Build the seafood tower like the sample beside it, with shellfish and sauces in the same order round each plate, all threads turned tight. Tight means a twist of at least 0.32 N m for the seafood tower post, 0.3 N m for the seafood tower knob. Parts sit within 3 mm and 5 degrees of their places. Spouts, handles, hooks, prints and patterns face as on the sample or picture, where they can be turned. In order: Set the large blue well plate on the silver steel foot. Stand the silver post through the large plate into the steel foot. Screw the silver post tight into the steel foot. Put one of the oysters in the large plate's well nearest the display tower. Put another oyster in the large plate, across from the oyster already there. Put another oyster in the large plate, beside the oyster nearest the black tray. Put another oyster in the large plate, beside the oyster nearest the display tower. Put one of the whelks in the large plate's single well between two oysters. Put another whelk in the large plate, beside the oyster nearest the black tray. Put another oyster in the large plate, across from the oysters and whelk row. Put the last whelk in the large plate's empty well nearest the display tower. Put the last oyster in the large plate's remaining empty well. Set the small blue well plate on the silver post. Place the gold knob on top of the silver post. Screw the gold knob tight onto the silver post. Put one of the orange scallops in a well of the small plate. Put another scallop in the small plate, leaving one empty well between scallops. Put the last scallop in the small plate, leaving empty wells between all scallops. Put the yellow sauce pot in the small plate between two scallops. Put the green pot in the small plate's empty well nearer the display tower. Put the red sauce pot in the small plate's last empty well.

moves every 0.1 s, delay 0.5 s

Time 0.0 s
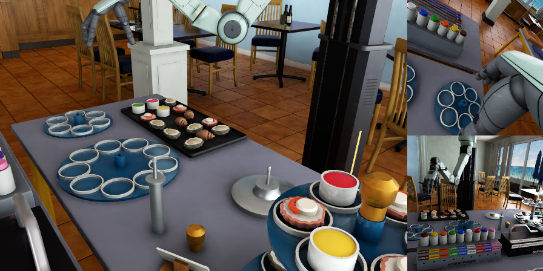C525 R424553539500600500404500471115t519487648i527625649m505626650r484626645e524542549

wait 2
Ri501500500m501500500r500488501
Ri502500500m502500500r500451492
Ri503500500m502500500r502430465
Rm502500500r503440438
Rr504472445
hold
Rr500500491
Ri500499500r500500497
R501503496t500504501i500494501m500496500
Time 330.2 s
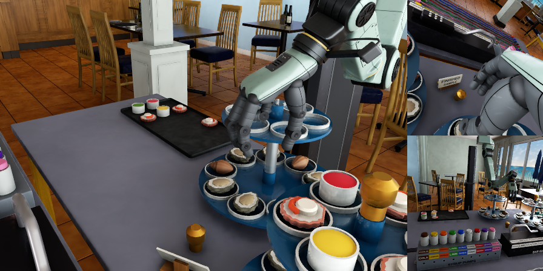C525 R528571389501600500402501482058t519518648i531595650m508594650r487549580e604551460

R472529493501513501500
R476526491500512501500
R479524490500511501500
R482522491500509501500
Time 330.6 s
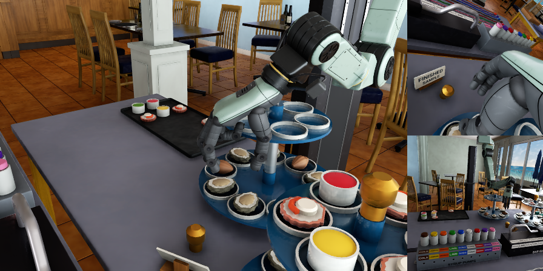C525 R514586396501600499400501508058t519518648i531595650m508594650r487549580e601551461

R484521492500507501500
R488518494499505501500
R493513496499503500500
R498507498
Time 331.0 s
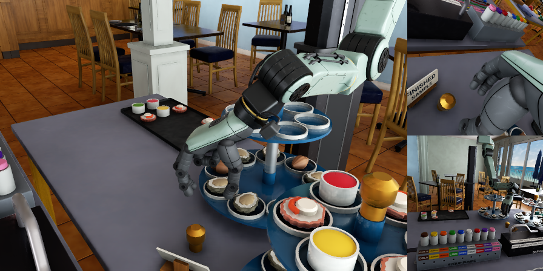C525 R503599393501600500404501528058t519518648i531595650m508594650r487549580e593544453

R500502499
R501500500500500501500
hold
Rt500502500i500499500m500499500
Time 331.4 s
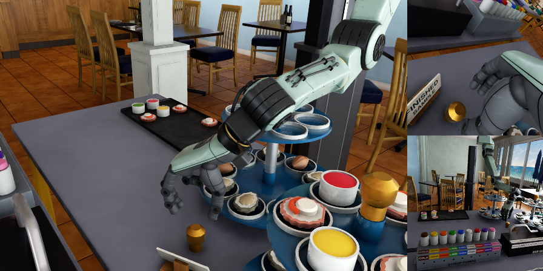C525 R496608390501600500407501537058t519518648i531595650m508594650r487549580e585536445

R501505498t500505500i500495500m500495500
R503511496t500505500
R503515495t500504500i500495500m500495500
R502518497t500504500i500495500m500495500
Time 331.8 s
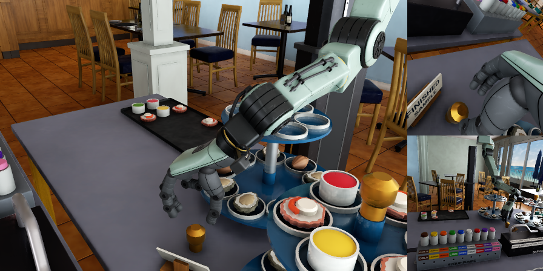C525 R496609390500600500407500538058t519518648i531595650m508594650r487549580e584534444

R501517499i500495500m500495500
R500513499t500504500i500495500m500495500
R500507500t500504500i500495500m500495500
R500502500t500504500i500495500m500495500
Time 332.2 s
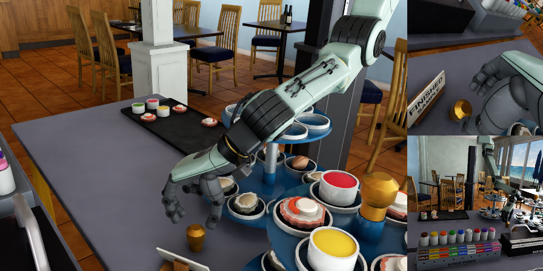C525 R497612389500600500407500538049t520522649i531590650m508590650r487549580e583534443

Rt500499500i500495500m500495500
Ri500495500m500499500
Rt500505499i499498499m500498499r500500499
Rt501513498i499498499m500497498r500500497
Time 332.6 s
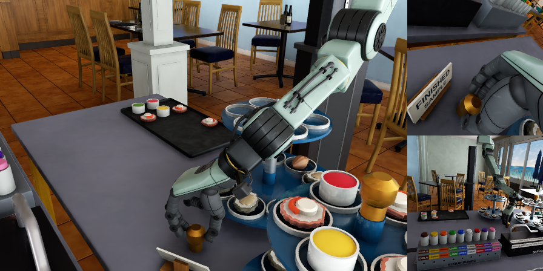C525 R497619388500600500407500538039t520526649i531584650m508584650r487549580e581530440

Rt501514498i499498499m500496498r500500496
Rt501511498i500496499
Ri500494499m500494498r500500497
Rr500500497
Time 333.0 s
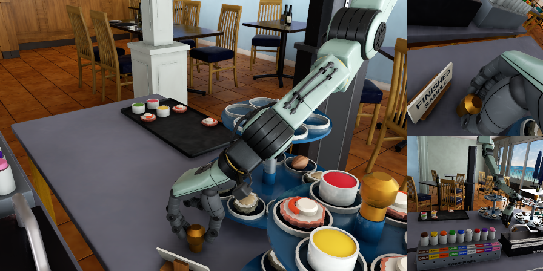C525 R497619388500600500407500538035t519525649i531579650m508580650r487549580e581529440

Rt501510498r500500497
Rt501511498r500500497
R500499500t501512498r500501497
R500494500m500494498r500501497
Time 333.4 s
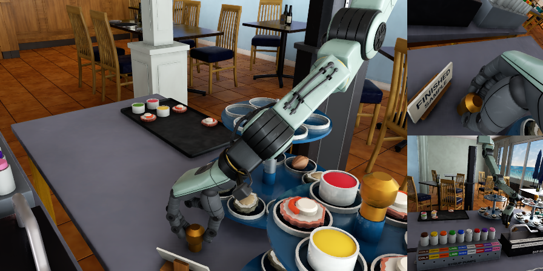C525 R497619388500600500407500538032t520529648i531581650m508580649r487549576e581529440

R500486500i499494498r499501497
R501476501t501513497
R502467501500499500500t501514497i499493498m499493498r499501498
R504463501500498500500t501515497r500502499
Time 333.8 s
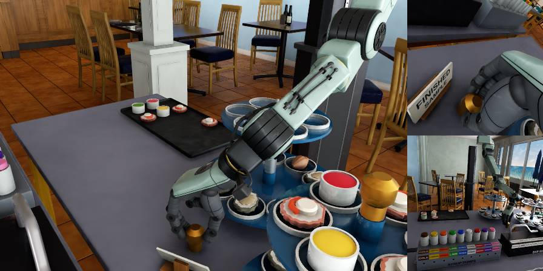C525 R497619388500600500407500538032t520529648i531580650m508580649r487549572e581529440

R506462502500497500500
R507460502500496500500m500493498
R512461503500494499500
R517463504501491499500
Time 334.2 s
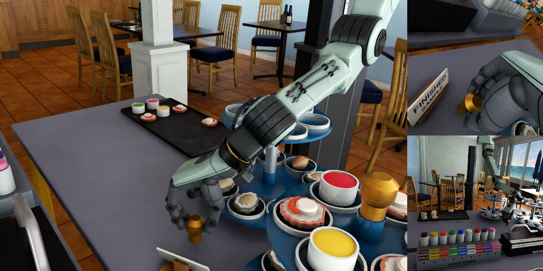C525 R497612388500600500407500538032t520529649i531580650m508580649r486550569e583533442

R521466505501489500500
R526471506500486500500
R531475507500484500500
R534478507501483500500
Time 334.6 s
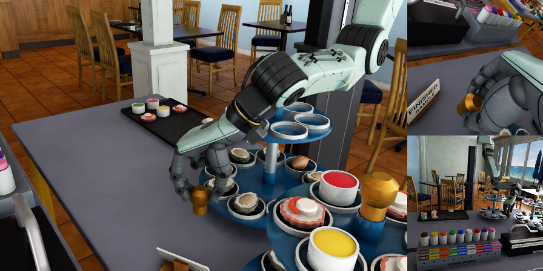C525 R500594389500600499405500532032t520529649i531580650m508580650r486552568e588539447

R535480507501482499500
R534482505500481499500
R532483501500481499500
R532485498500481499500
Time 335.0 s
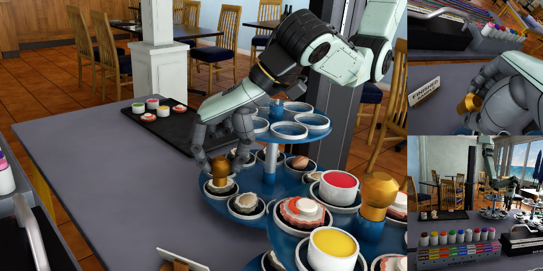C525 R510580392500600499401500514032t520529649i531580650m508580650r486552568e595545453

R531486495500481499500
R529488493500482499500
R528490491500482500500
R527490489500481500500
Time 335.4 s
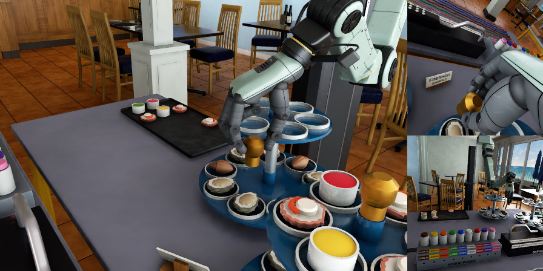C525 R526571394499600499401499486032t520529649i531580650m508580650r486552568e604552462

R527491488500481499500
R526492486500481499500
R525493485500482499500
R525493484500482499500
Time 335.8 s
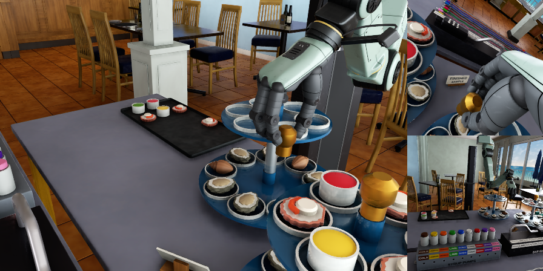C525 R539565392500600499409500459032t520529649i531580650m508580650r486552568e609555466

R525494483500481500500
R524494482500481500500
R524494481500482499500
R523494481499482499500
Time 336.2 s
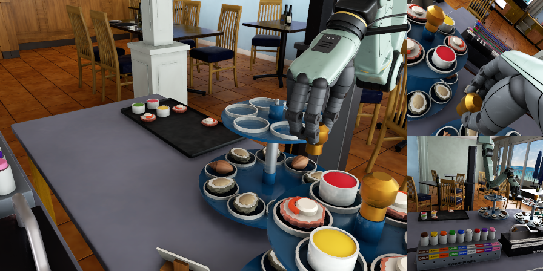C525 R551561386500600500425499434032t520529649i531580650m508580650r486552568e611555466

R523495482499482499500
R524495482500482500500
R524494481500482500500
R524494481500481499500
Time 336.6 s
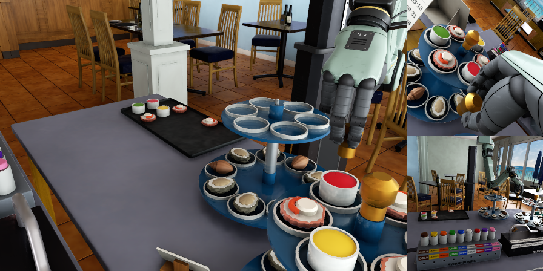C525 R562559379499600500447500415032t520529649i531580650m508580650r486552568e611555464

R523494482499481499500
R523494482499482500500
R524495482500482500500
R524495482500482499500
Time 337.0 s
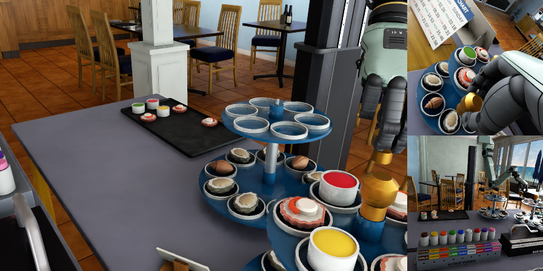C525 R573556370499600500472500404032t520529649i531580650m508580650r486552568e611553460

R524494481500482499500
R523494482500482500500
R523494482499482500500
R523494482499482499500
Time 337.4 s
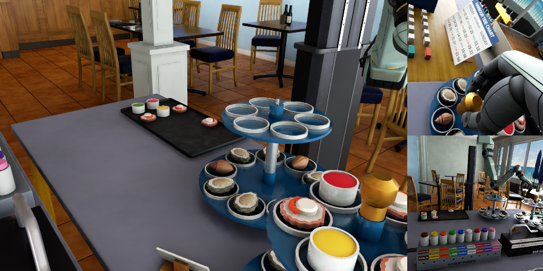C525 R583554362499600500501500400032t520529649i531580650m508580650r486552568e610550453

R524495482500482499500
R524495482500482500500
R523494482499482500500
R524494481499482499500
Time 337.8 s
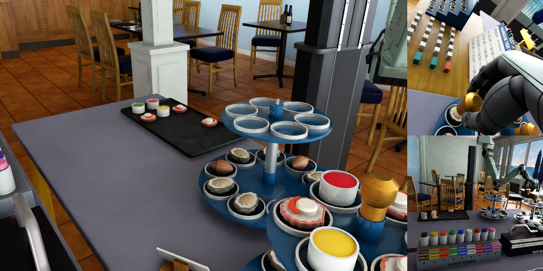C525 R594552354499600500529500404032t520529649i531580650m508580650r486552568e609546445

R523494482500482499500
R521494484500483500500
R519495486499486500500
R514496490500490500500
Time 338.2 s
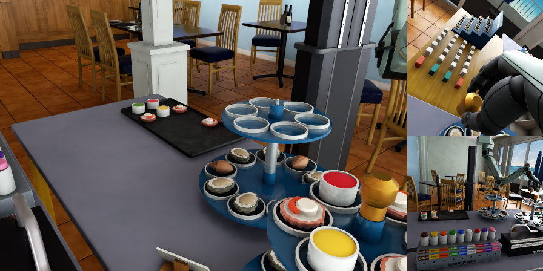C525 R605550345500600500555500417032t520529649i531580650m508580650r486552568e609540436

R508497494500494500500
R504498497499497500500
Rt502515496m500492497
R500500501500500499500
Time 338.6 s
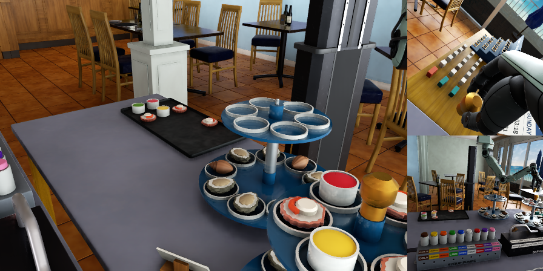C525 R615548337500600500576500435032t520529649i531580650m508580650r486552568e610533426

hold
hold
hold
R500499500
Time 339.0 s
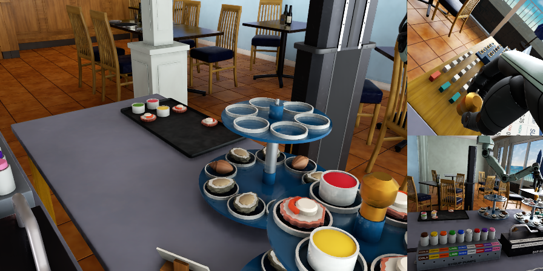C525 R618547335500600499581500441032t520529649i531580650m508580650r486552568e611529422

B496500500
B485500500
B473500500
B466500500
B469500500
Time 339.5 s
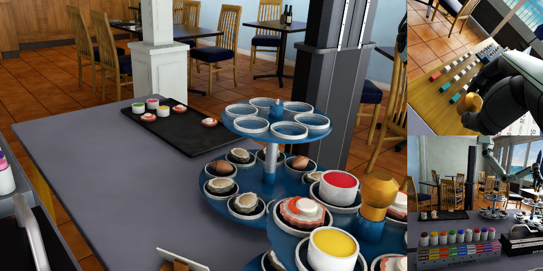C525 R618547335501600500581499441032t520529648i531580650m508580650r486552568e611529422

B481500500
B493500499
B494500496
B486500491
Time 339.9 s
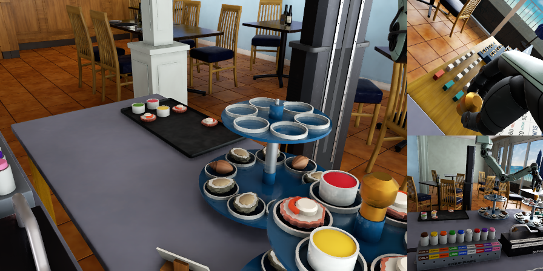C525 R614547341500600500581500441032t520529648i531580650m508580650r486552568e608529428

B476500486
B468501482
B461501478
R499499501 B455501477
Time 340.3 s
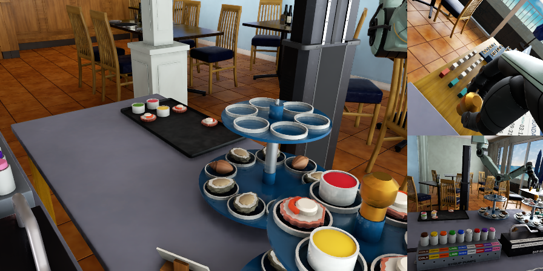C525 R610546349501600499581499441032t520529648i531580650m508580650r486552568e603529436

B450501474
B446501471
B443502469
B440502467
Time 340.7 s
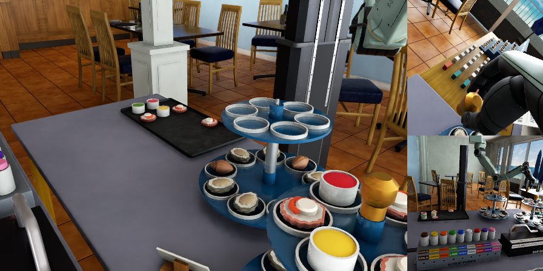C525 R596546360500600500578499437032t520529648i531580650m508580650r486552568e596529445

B439502467
B439502468
B441502468
B444502470
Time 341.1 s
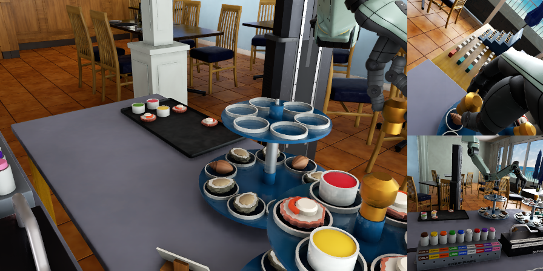C525 R573547382500600500572500431032t520529648i531580650m508580650r486552568e580529467

B447502471
B451501474
B457501478
B463501480
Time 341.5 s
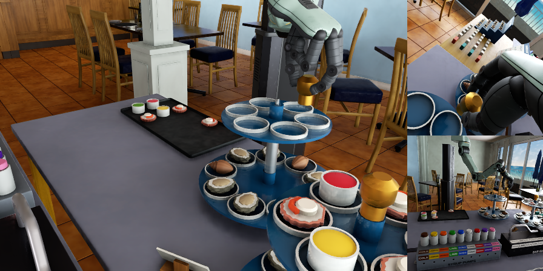C525 R547547413501600499565499424032t520529648i531580650m508580650r486552568e563529496

B470501483
R502501498 B477501488
B485500493
R501500498
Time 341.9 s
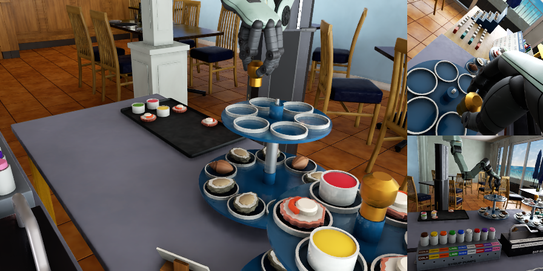C525 R528547441501600499558499418032t520529648i531580650m508580650r486552568e550529523

hold
R501501497501500501500
hold
hold
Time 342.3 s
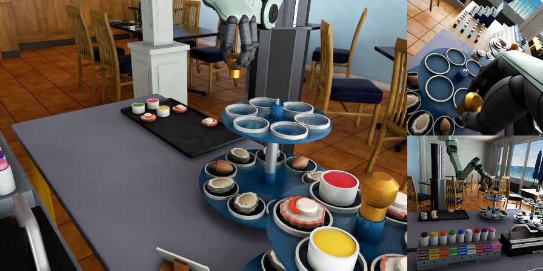C525 R519547456501600499554499416032t520529648i531580650m508580650r486552568e544529539

hold
hold
hold
hold
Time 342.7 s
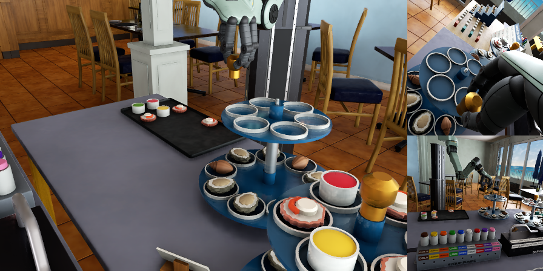C525 R519547456500600500554500416032t520529648i531580650m508580650r486552568e544529540

hold
R503498498500497500500
R506498495500494500500
R511497490500491500500
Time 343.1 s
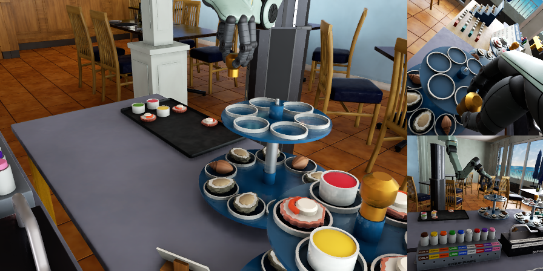C525 R518547456500600500553500415032t520529648i531580650m508580650r486552568e544529540

R514497486500488500500
R517497483500486500500
R519496482500484500500
R520496482500483500500
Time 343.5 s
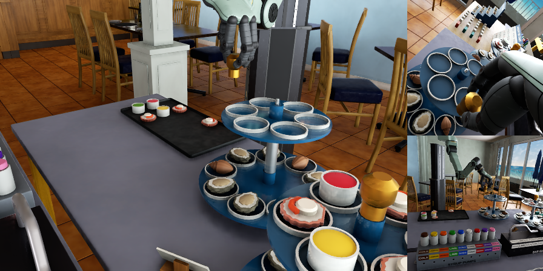C525 R519547456500600500556500417032t520529648i531580650m508580650r486552568e544528540

R519498481500483500500
R519499481499483500500
R519500481499483500500
R519501482500484500500
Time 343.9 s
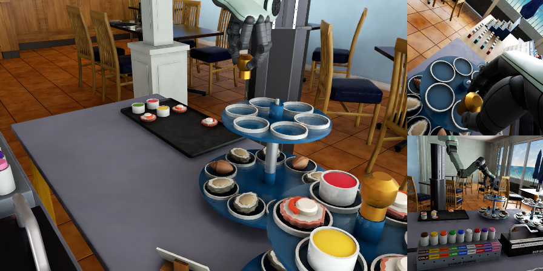C525 R526546449500600500571500430032t520529648i531580650m508580650r486552568e544523534

R517502484500486500500
R513505488500489500500
R509507492499492500500
R505509496499496500500
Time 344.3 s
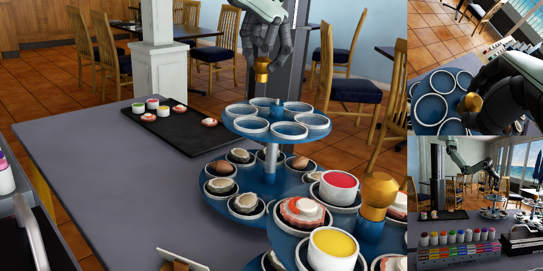C525 R534545440500600500587500451032t520529648i531580650m508580650r486552568e546512524

R501510499
R500506500
hold
R500499500
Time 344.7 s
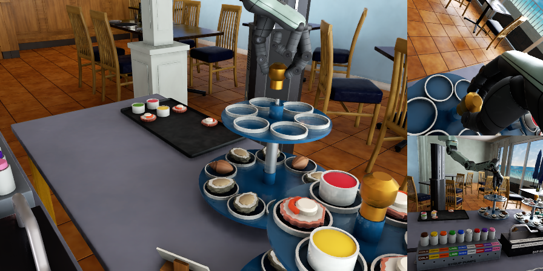C525 R541547434500600500595500470032t520529648i531580650m508580650r486552568e548500515

hold
hold
R499501499
R499503499
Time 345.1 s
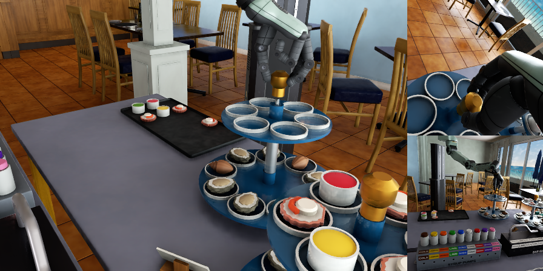C525 R542551433500600500596500472032t520529648i531580650m508580650r486552568e548498514

R500502499
hold
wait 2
R500501501
R500503500
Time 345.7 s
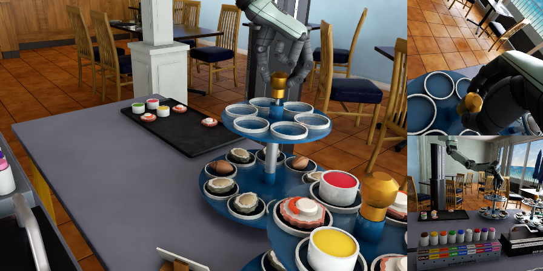C525 R542552433500600500596500472032t520529648i531580650m508580650r486552568e548497514

R500504500t501514497
R500504500
R500505500
R500504500
hold
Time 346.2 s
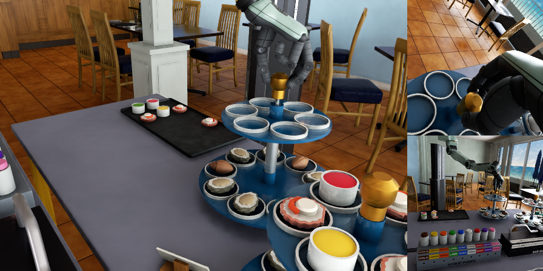C525 R542552433500600500596500472032t520529648i531580650m508580650r486552568e548497514

hold
R499500500500504500500t501518496i498491498m499491497
R499500501500509500500t502530491i497485496m499485494r500499501
R499500501500514500500t503537487i497481494m499482492r500499500
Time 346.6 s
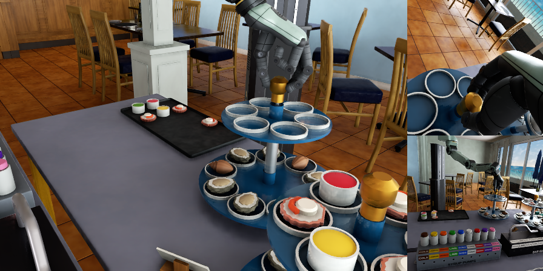C525 R542554433500600500596500472032t520529648i531580650m508580650r486552568e548497514

R500500501500519500500t504537487i497480494m499481492
R500500501500524500500t504537487m499480492r500500499
R500500500500527500500
R500500500500530500500m500481492
